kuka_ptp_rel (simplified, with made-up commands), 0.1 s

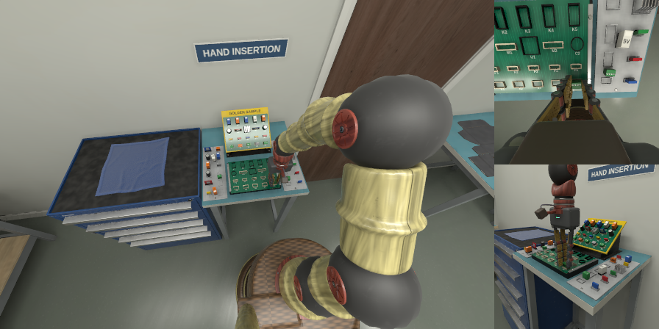R joints -3 1 30 117 1 29 -1, 447 24 52, 3 1 -100, 7 -100 0, 20. Torso joints 300. Camera 43 186 819, 55 -4 -83, -8 -100 0

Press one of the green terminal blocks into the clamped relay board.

PTP_REL {A1 0.00, A2 -0.14, A3 -0.06, A4 0.07, A5 0.00, A6 0.13, A7 -0.02}
GRIP(34.9)
